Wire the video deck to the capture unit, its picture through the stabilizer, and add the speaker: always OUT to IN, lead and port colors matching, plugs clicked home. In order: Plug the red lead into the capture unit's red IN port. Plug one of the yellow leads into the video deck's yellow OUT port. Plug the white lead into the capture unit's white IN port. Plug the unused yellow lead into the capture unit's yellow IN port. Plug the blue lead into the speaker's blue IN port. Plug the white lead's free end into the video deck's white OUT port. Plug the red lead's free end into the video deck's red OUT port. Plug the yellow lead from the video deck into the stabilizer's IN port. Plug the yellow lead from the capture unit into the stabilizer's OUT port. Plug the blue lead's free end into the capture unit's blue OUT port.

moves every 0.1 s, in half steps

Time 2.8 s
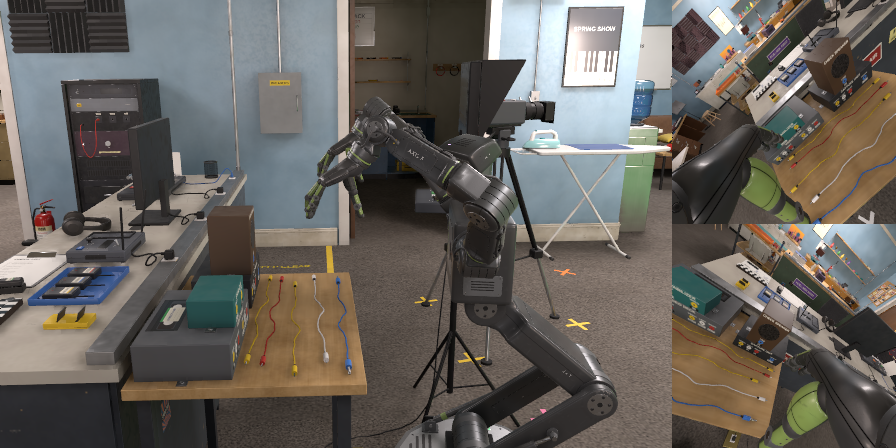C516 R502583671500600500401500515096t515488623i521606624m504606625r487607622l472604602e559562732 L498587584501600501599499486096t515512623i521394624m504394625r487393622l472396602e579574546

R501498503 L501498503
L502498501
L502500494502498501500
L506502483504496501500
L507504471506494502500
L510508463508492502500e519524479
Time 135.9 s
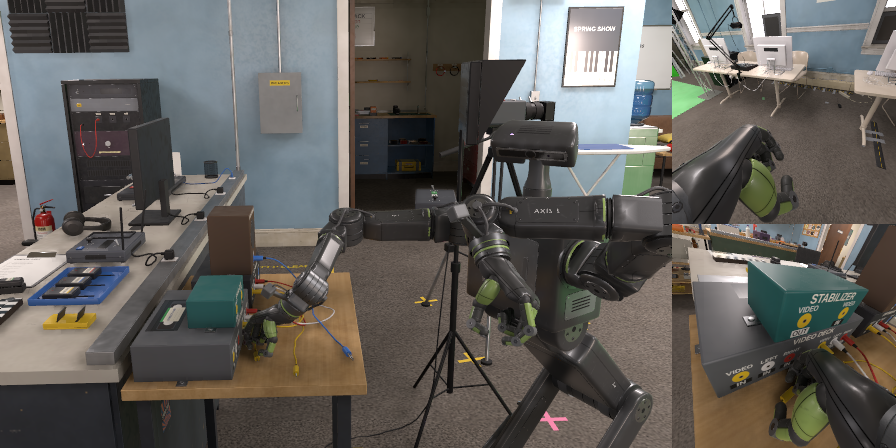C516 R448667562471592473433500574018t517524607i517570607m506544575r490540566l479540559e505607626 L557606451463586464430500572012t517473606i518434608m506457574r490460566l479461559e629563467

hold
hold
R502500501
R502502501
R502504501
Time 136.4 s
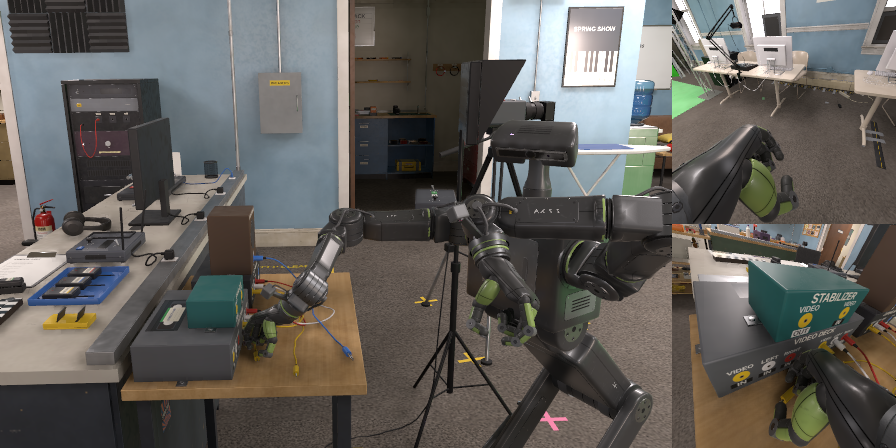C516 R448668561471592473433501574018t517524607i517570607m506544574r490540566l479540559e505607626 L557606451463586464430500572012t517473606i518434608m506457574r490460566l479461559e629563467

R499504502
R501502503
R502500501
hold
hold
R501506503502500501500
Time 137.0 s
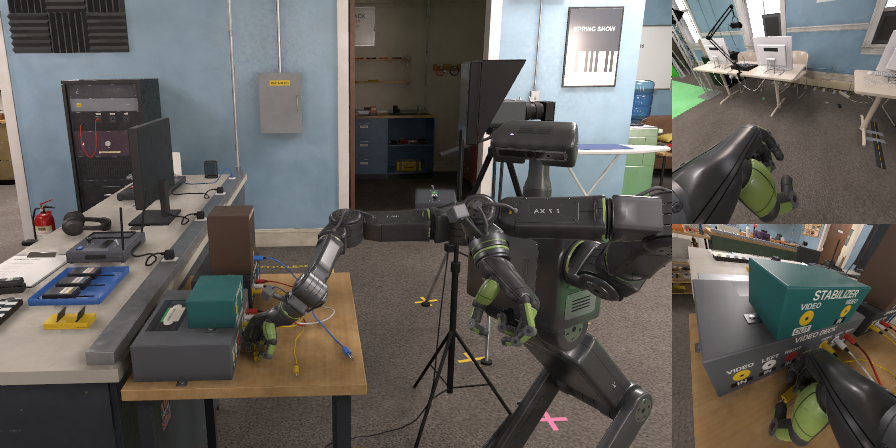C516 R448669561471592473433501574018t517524607i517570607m506544574r490540566l479540559e505608625 L557606451463586464430500572012t517473606i518434608m506457574r490460566l479461559e629563467

R503514503
R501518503
R501516503
R502514501
R502512501
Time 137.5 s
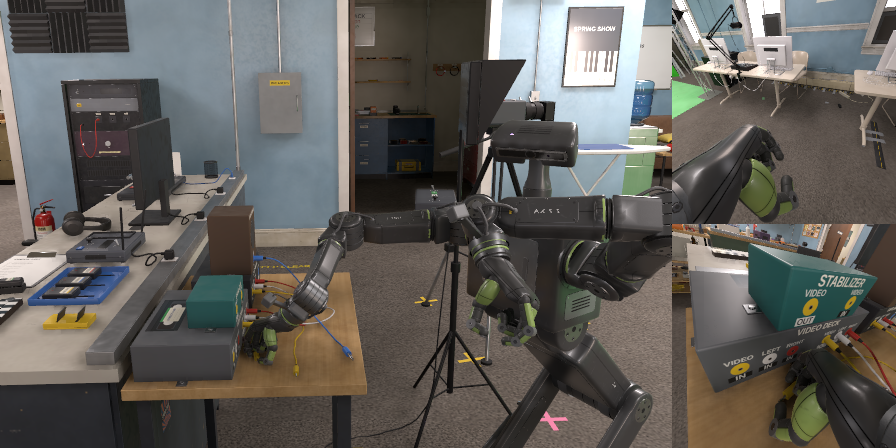C516 R448673562471592474433500574018t517524607i517570607m506544574r490540566l479540559e505610625 L557606451463586464430500572012t517473606i518434608m506457574r490460566l479461559e629563467

hold
Rm500499502
hold
hold
hold
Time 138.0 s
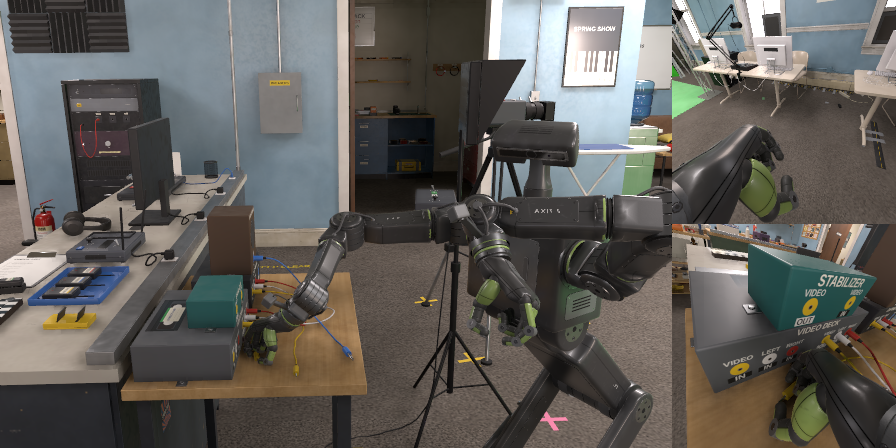C516 R448673562470592475433499574017t517524607i517570607m506543573r490540566l479540559e505610624 L557606451463586464430500572012t517473606i518434608m506457574r490460566l479461559e629563467

R506502502498486499500
R509494505498470499500
R510494508498464499500m499500502e500484551
R512494508497464501500m499500501
R514494509497464501500m500501499
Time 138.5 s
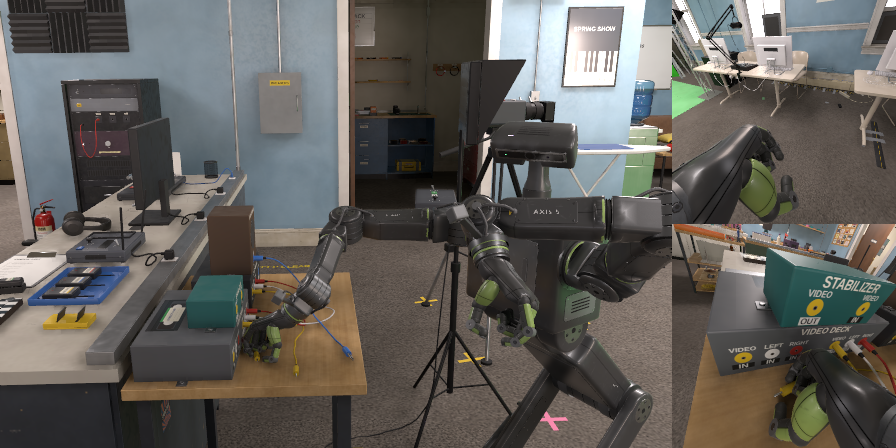C516 R450672562478592468417500556017t517524607i517570607m506543576r490540566l479540559e505608634 L557606451463586464430500572012t517473606i518434608m506457574r490460566l479461559e629563467

R512494508497464501500
R510498509497464501500
R508498509497464501500
R506498508497464501500
R506498508497464501500
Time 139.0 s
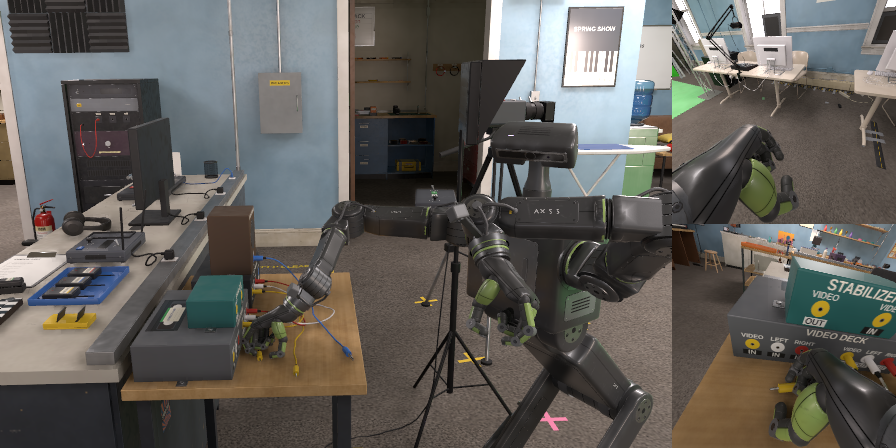C516 R453672564488591461404500528018t517524607i517570607m506544574r490540566l479540559e508607647 L557606451463586464430500572012t517473606i518434608m506457574r490460566l479461559e629563467

R505498510496464501500
R503498509496464501500
R502498507496464501500i500501501
R502498507494464500500
R501498509494464498500e506488515 Le499500497
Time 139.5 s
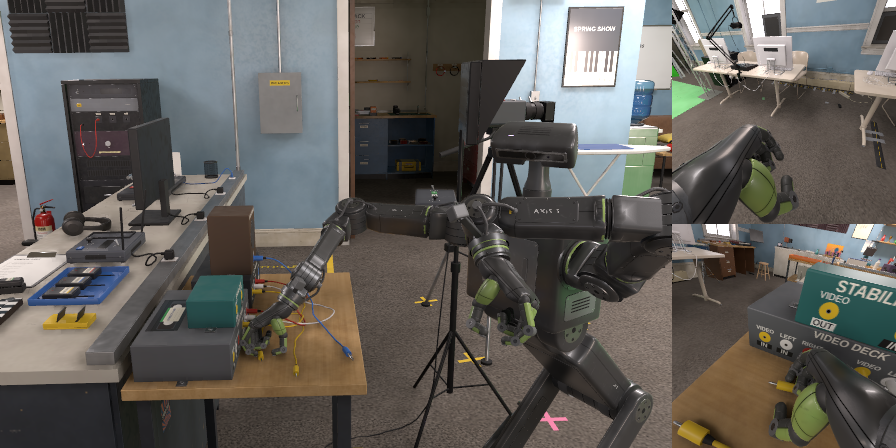C516 R454672566504589455400500491018t517524607i517570608m506544574r490540566l479540559e510607655 L557606451463586464430500572012t517473606i518434608m506457574r490460566l479461559e629563467

R501498509494464498500e504486508
R500496506494466500500
R498500506494468500500
R499502504496478499500
R501504503
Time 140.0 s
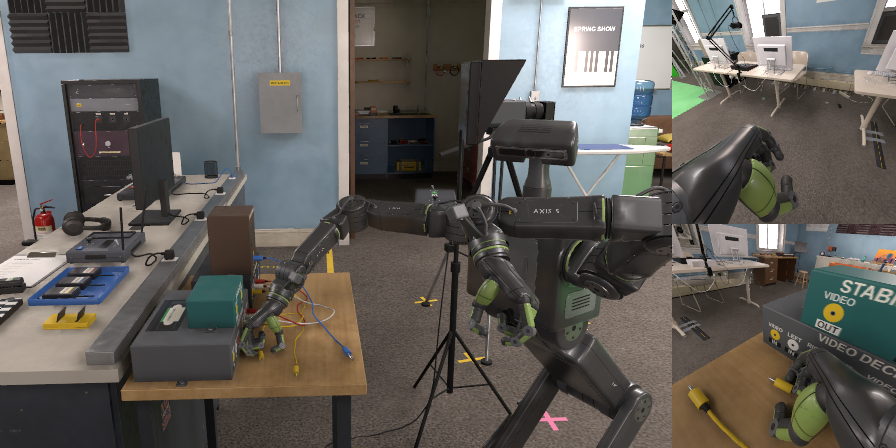C516 R454673568518587454407500463018t517524607i517571608m506544574r490540566l479540559e511606657 L557606451463586464430500572012t517473606i518434608m506457574r490460566l479461559e629563466

hold
R503500499
hold
hold
Ri500500499
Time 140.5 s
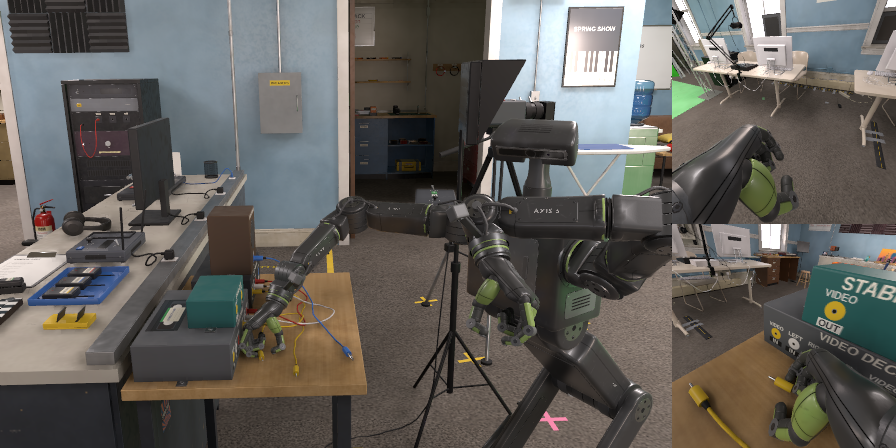C516 R454673568519587454407500462018t517524607i517570608m506544574r490540566l479540559e511607656 L557606451463586464430500572012t517473606i518434608m506457574r490460566l479461559e629563466

Rt500499500
hold
hold
R502502501m500499500
R502504501
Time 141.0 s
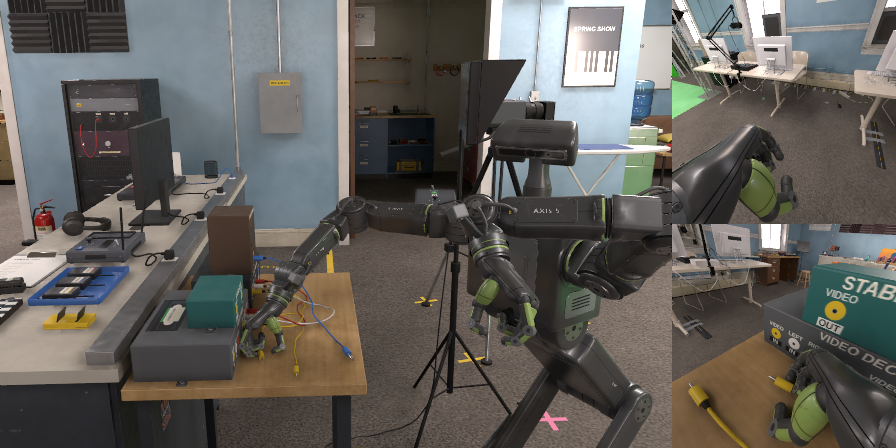C516 R454673568519587454407500462018t517524606i517570607m506544574r490540566l479540559e511607656 L557606451463586464430500572012t517473606i518434608m506457574r490460566l479461559e629563466

R504506501
hold
hold
R502504501i500500501m500500501
Rt500504501i500496501
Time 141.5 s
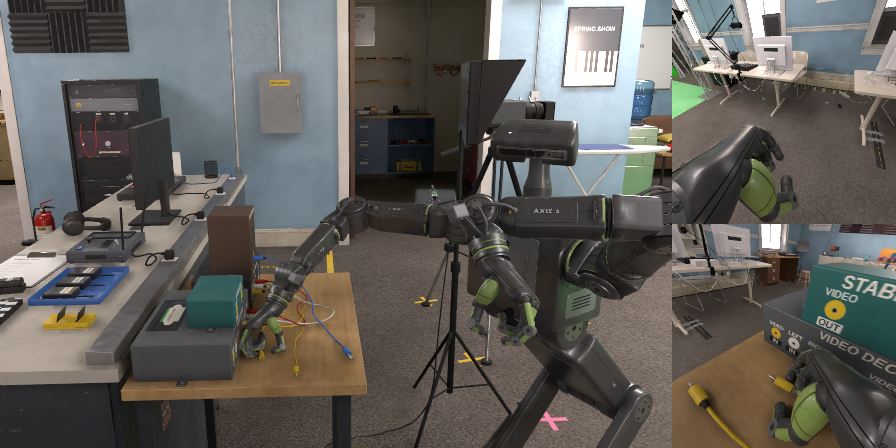C516 R454673568519587454407500462018t517524606i517570607m506543574r490540566l479540559e511607656 L557606451463586464430500572012t517473606i518434608m506457574r490460566l479461559e629563466

hold
Ri501495500
Rt500503500i501495500m500501500
Ri500501500
Rt499502500i499502500
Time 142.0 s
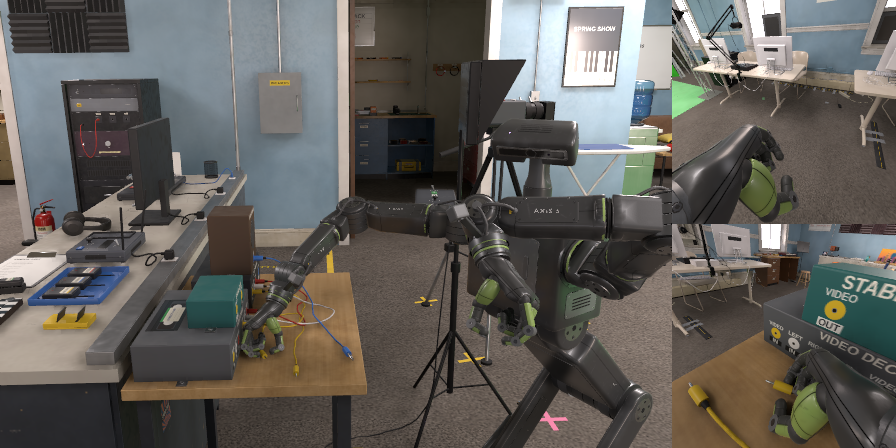C516 R454673568519587454407500462011t518528606i518565608m506544574r490540566l479540559e511607656 L557606451463586464430500572012t517473606i518434608m506457574r490460566l479461559e629563466

Rt499503500
Rt499503500
R502504501t499504500
hold
hold
